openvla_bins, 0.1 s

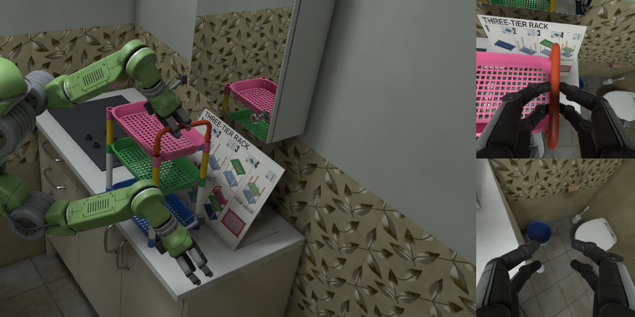R -99 290 1382, 49 77 41, 26 32 -91, 49, tips 19 -32 146, 18 33 147, -18 32 147, -18 -33 147. L -158 -79 1455, 34 63 70, 61 42 -68, 7, tips 18 10 145, 18 -13 145, -18 -5 145, -18 4 145. Base. Camera 1142, 14 -83 -54

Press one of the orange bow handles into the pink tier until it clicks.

128 128 128 128 128 128 99 128 128 128 128 128 128 128 128 128 128 128 128 128 128 128 128 128 128 0 128 128 128 128 128 128 128 128 128 128 128 128 128 128 128
